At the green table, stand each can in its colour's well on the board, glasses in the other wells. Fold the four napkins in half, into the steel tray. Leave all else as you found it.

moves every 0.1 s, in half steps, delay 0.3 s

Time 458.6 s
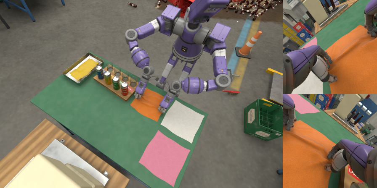C558 R515753405500600500447500415027t515526625i521563625m504572625r488560622e492683489 L555754380499600499554502584037t514490624i521432626m504444625r488432622e643690397

Ri500495500r500494500 Li500506500m500506500r500505500
Ri500495500r500494500 Li500506500r500505500
Ri500495500r500495499 L501506501501500499500i500506500m501501499r500505500
Ri500494500 Li500506500r500505500
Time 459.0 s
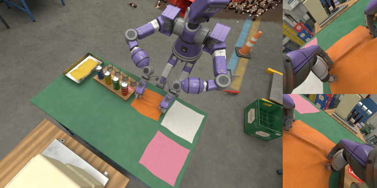C558 R515753405500600500447500415021t515528625i521557625m504572625r488553622e492683489 L555753379499600498554502584030t515489624i521439626m503449626r488438622e643690397

Ri500494499 Li500507499r500505500
R501502501r500502500 Li500507499r500505500
Rt501509498i499495498m500498500r500509500 Lt500492500i500504499r500507500
Rt502516496i499492497m500495499 Lt500483499i499508497m500503499r500506500
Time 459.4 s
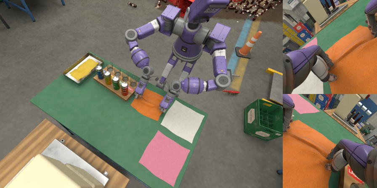C558 R514753405500600500447500415018t515529624i521552626m504572625r488547621e492683489 L555753379499600498554502584025t515488624i521444626m504451625r488445622e643690397

Rt502521493i499490495m500493498 Lt501475496i499511495m500506497
Rt502518494r500501500 Lt502471494i499512495m500508497
Rt502518494i499488495m500496499r500498500 Lt502478494i499510496
Lt502484496
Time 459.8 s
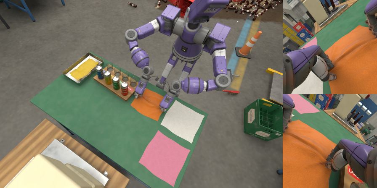C558 R515753405500600500447500415009t515535623i521548625m504569625r488555621e492683490 L555754380499600499554501584016t515483625i521452624m504452625r488452622e643690397

Rm500497500 Lt502483495i498508496
Rt503516494i495487494m500496500r500498500 Lt502482495i498508496
hold
Rr500498501 Lt501481494
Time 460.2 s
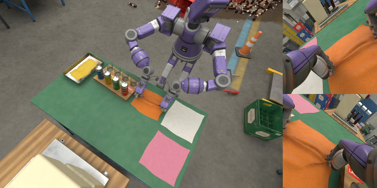C558 R515753405500600500447500415002t514539622i525548625m504565623r488554621e492683490 L555754379499600499554502584000t515470623i522457623m504456624r488453622e643690397

Rt504516494
Rm500496499
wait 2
Rt504516494
hold
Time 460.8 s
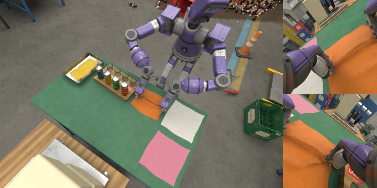C558 R515753405500600500447500415000t513541622i524548625m504563624r488550622e492683490 L555754380500600499554502584000t515470623i521456623m503456624r488453622e643690397

hold
R500500500 L500500500
R500498500r500499500 L500498500
R499496499 L499494499
R500492500 L500492500
R500490500r500501500 L500490500
R500488500 L501488499
R500488500 L501488499
R500488500 L500488500
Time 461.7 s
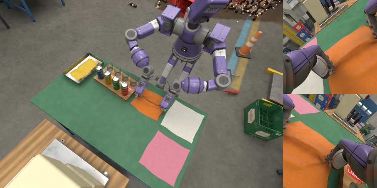C558 R515752405500600500447500415000t513541622i524548625m504563624r488549621e492682490 L555753380500600499554502584000t515469623i521456623m503455624r488453622e643689397

R500486500 L499486501
R500484500 L499484501
R500484500 L500484500
R500486500 L500486500
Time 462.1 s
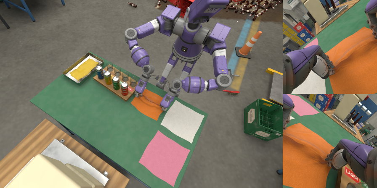C558 R515749405500600500447500415000t512541622i524548625m504563624r488549621e491681490 L555750379499600498554502584000t515469623i521456623m503455624r488453622e644688397

R500490500 L500490500
hold
hold
hold
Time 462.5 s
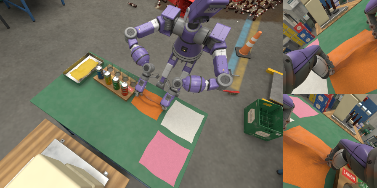C558 R515746405500600500447500415000t512541622i524548625m504563624r488549621e491679490 L555747380499600498554502584000t515469623i521456623m503455624r488453622e644687396

R500492500 L500492500
R500480500 L500480500
R500468500 L500470500
R500462500 L500462500
R500454500 L501454499e503472494
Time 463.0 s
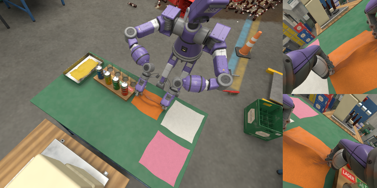C558 R515745405500600500447500415000t512541622i524548625m504563624r488549621e491679490 L555745379500600498554502584000t515469623i521456623m503455624r488453622e644686396

R500448500t505516494 L500446500e500470494
R500444500 L500444500e500470494
R501444499 L500444500e501472496
R500442500m501496499 L500442500e500472497
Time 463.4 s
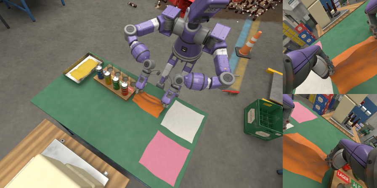C558 R515736405500600500447500415000t512541622i524548625m504563624r488549621e490675491 L555736379499600498554502584000t515469623i521456623m503455624r488453622e645682395

R500442500 L500444500e500470497
R500444500 L500444500
R500446500 L499444501
R497442503 L497442503
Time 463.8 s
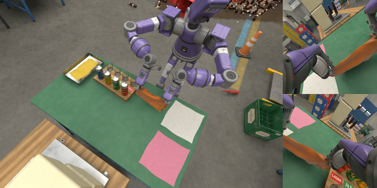C558 R515723405500600500447500415000t513541622i524549625m504563624r488549621e489669492 L555724379499600498554502584000t515469623i521456623m503455624r488453622e645676394

R496444504 L496444504
R493446504500498500500 L494446509500496500500
R490448504500496500500 L496448513500494500500
R487454504500490500500 L496454518500490500500
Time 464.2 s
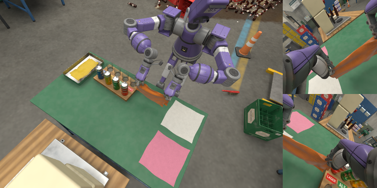C558 R514711405500600500447500415000t513541622i524549625m505563625r488549621e489663492 L555711380499600498554502584000t515469623i521456623m503455624r488453622e645670394

R484458501500486500500 L494456523500486500500
R482460501500484500500 L494460525500484500500e475468503
R480460503500482500500 L493462527500484500500
R482462504500484500500t505516494 L493462530500484500500
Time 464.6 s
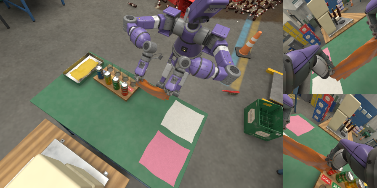C558 R512700406500600500452500413000t513541622i524549625m505563625r488549621e489659495 L554700383499600498549502587000t515469623i521456623m503455624r488453622e642665394

R482462504500484500500e497482517 L492462531501484499500
R482462504500484500500 L490462530501484499500
R482464504500484500500r500500501 L490462530500484500500e466462511
R480462506500484500500 L489464531500482500500e469452514
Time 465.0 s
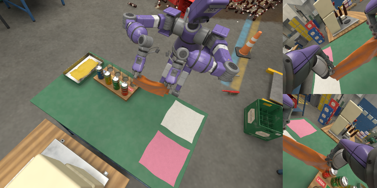C558 R508691407500600500463500407000t513541623i524549625m505563625r488549621e488656498 L553692389499600498537502593000t516469623i521456623m503455624r488453622e636659395

R483462506500484500500 L489464531499484499500e472444517
R484466504500486500500e500492506 L490468527499486499500e477446520
R489474503500488500500 L493474521500488500500e485452518
R493484501500492500500 L496482516501492499500e487464516
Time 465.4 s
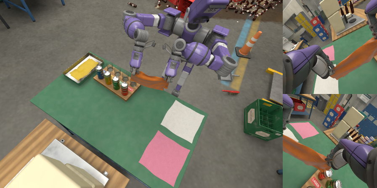C558 R504683408500600500475500403000t512541623i524549625m505563625r488549622e487653501 L551684396500600498525502597000t516469623i521456623m503455624r488453622e629651397

R494484500500496500500 L496482510500494500500e494474511
L497494506e497488506
R499498501500498500500
hold
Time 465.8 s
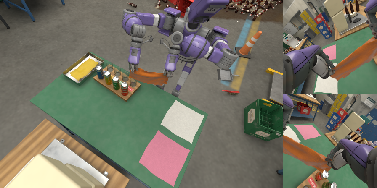C558 R502678409500600500482500402000t512541623i524549625m505563625r488548622e487651502 L549678400501600498518502598000t516469623i521456623m503455624r488453622e625641401

R500502500
hold
hold
hold
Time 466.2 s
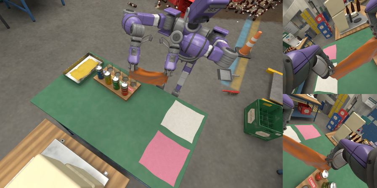C558 R502677409500600500483500401000t512541623i524549625m505563625r488548622e487651502 L549678401500600498517502599000t516469623i521456623m503455624r488453622e624639402

hold
B500498501
B499496502
B498494502
B498492503
B498490504
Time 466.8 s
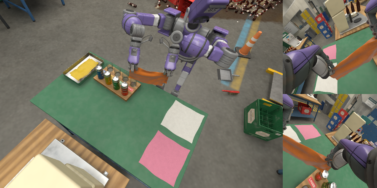C558 R502678409500600500484500401000t512541623i524549625m505563625r488548622e487652502 L549678401500600498517502599000t516469623i521456623m503455624r488453622e624639402

B497488504
B497486505
B496485506
B496483507
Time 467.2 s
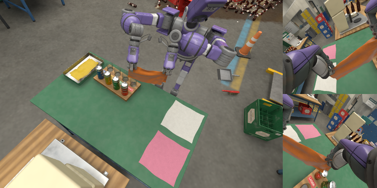C558 R500678410500600500484500401000t512541623i524549625m505563625r488548622e485652504 L547678403500600498516502599000t516469623i521456623m503455624r488453622e623639405

B496481507
R500500500 B495479508
B495477509
B494475510
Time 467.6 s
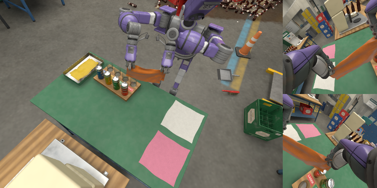C558 R497678413500600500486500401000t512541623i524549625m505563625r488548622e480652506 L544678407500600498514502599000t516469623i521456623m503455624r488453622e620639410

B494473510
B494473510
B493471511
B493470512
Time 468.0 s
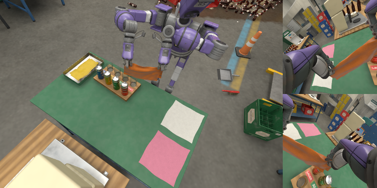C558 R492678418500600500489500401000t512541623i524549625m505563625r488548622e473652510 L540678412500600498511502599000t516469623i521456623m503455624r488453622e615639417

B493468512
B493468512
B492466513
Lt501482494 B492465514
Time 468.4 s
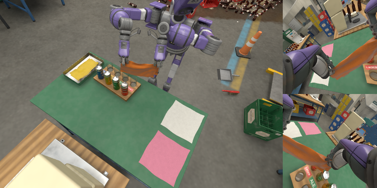C558 R486678423500600500493500400000t512541623i524549625m505563625r488548622e464652514 L534678419501600498508502600000t516469623i521456623m503455624r488453622e609639426

B492464514
B492463514
B491462515
B491461515
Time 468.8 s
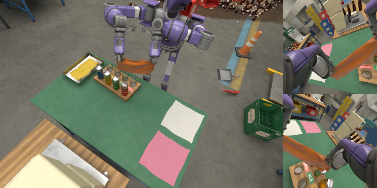C558 R478678429500600500497500400000t512541623i524549625m505563625r488548622e453652519 L526678427501600498504502600000t516469623i521456623m503455624r488453622e602639437

B491460515
B491461515
B491461515
B491460515
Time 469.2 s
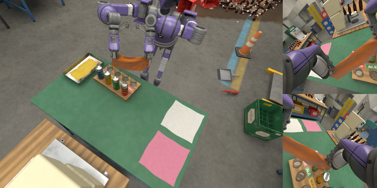C558 R470678435500600500501500400000t512542623i524549625m505563625r488548622e441652524 L518678435501600498499502600000t516469623i521456623m503455624r488453622e593639448

Rt505516494 B491459516
B491459516
B491460516
B491459516
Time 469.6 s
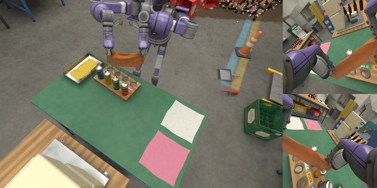C558 R461678441500600500506500400000t512542622i524549625m505563625r488548622e428652528 L508678443501600498495502600000t516469623i521456623m503455624r488453622e583639460

Rm500495498 B491460515
B491460515
B491460515
B491460516
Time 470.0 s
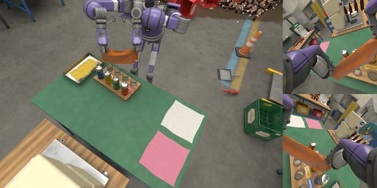C558 R451678446500600500510500401000t512542623i524549625m505563625r488548622e414652532 L499678451501600498490502599000t516469623i521456623m503455624r488453622e572639471

B491461515
B492462514
B492462514
B492464514
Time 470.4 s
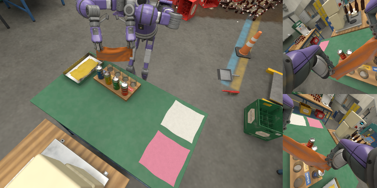C558 R441678451500600500515500401000t512542623i524549625m505563625r488548622e400652535 L488678458501600498485502599000t516469623i521456623m503455624r488453622e561639482

B492465514
B492466513
B492467513
B493467513
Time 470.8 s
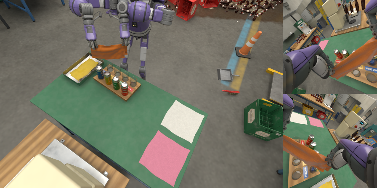C558 R431678455500600500519500402000t512542623i524549625m505563625r488548622e387652538 L478678464501600498481502598000t516469623i521456623m503455624r488453622e550639491

B493468512
B493470511
B493471511
B494473511
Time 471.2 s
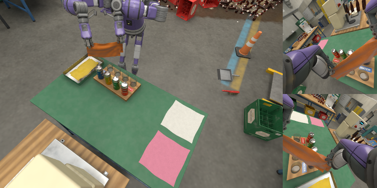C558 R423678459500600500523500403000t512542623i524549625m505563625r488548622e375652539 L470678470501600498477502597000t516469623i521456623m503455624r488453622e540639499

B494475510
B495477509
B495478508
B495479508
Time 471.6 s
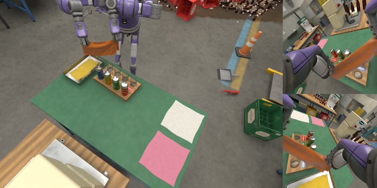C558 R416678461500600500526500404000t512542623i524549625m505563625r488548622e365652540 L462678474501600498474502597000t516469623i521456623m503455624r488453622e531639506

B496481507
B496483507
B496485506
B497487505
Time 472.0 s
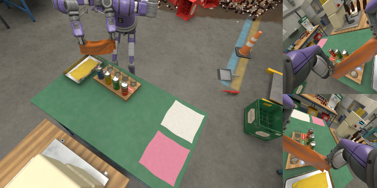C558 R410678463500600500529500404000t512542623i524549625m505563625r488548622e357652541 L456678477501600498471502596000t516469623i521456623m503455624r488453622e524639511

B498489504
B498491503
B498493503
B498495502
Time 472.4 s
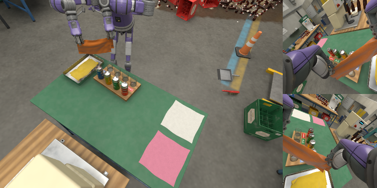C558 R406678464500600500530500405000t512542623i524549625m505563625r488548622e352652541 L452678479501600498470502595000t516469623i521456623m503455624r488453622e519639514

B499497501
hold
B500498502
B500496504
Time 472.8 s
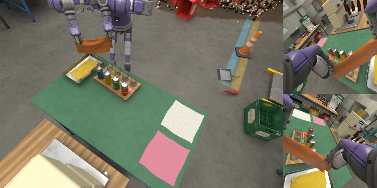C558 R405678465500600500531500405000t512542623i524549625m505563625r488548622e349652541 L450678480501600498469502595000t516469623i521456623m503455624r488453622e517639516

B499493506
B499489508
B499486511
B499484514
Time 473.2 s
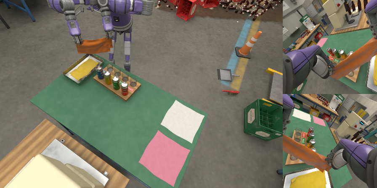C558 R405678465500600500532500405000t512542623i524549625m505563625r488548622e348652541 L451678480501600499468502595000t516469623i521456623m503455624r488453622e516639516

B498481516
B498479518
B498476520
B498474522
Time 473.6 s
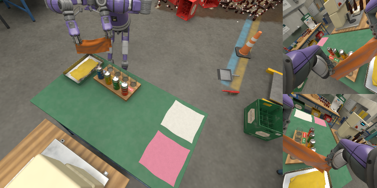C558 R404678464500600500535500406000t512542623i524549625m505563625r488548622e345652538 L449678481501600499465502594000t516469623i521456623m503455624r488453622e514639519

B498471524
B498470525
B498468527
B497467528
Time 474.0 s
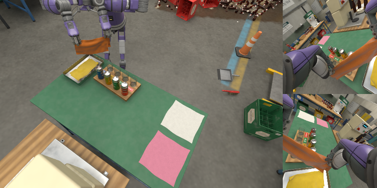C558 R402678463500600500541500409000t512542623i524549625m505563625r488548622e339651533 L446678482501600499459502591000t516469623i521456623m503455624r488453622e508639525

B497465530
B497463531
B498462532
B498462532
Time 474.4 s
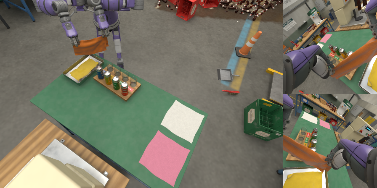C558 R400678461500600500548500413000t512542623i524549625m505563625r488548622e331651526 L442678484501600499452502588000t516469623i521456623m503455624r488453622e501639531

B497460533
B497460534
B497460534
B497460533
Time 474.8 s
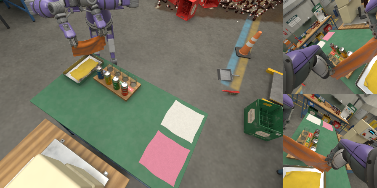C558 R398678458500600500557500418000t512542623i524548625m505563625r488548622e323651516 L437678485502600499444502583000t516469623i521456623m503455624r488453622e492639538

B497461532
B498462532
B498463532
B498463531
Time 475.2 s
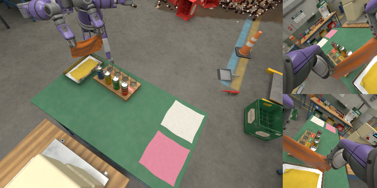C558 R396678455500600500565500424000t512542622i524548625m505563625r488548622e316651506 L432678486502600499435502576000t517469623i521456623m503455624r488453622e481639544

B497464530
B497465529
B498468528
B498470525
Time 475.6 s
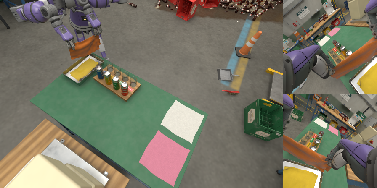C558 R394678452500600500572500430000t512542622i524548625m505563625r488548622e310652495 L428678486502600499428502570000t517469623i521456623m503455624r488453622e470639549

B498471524
B498473523
B498476521
B498478519
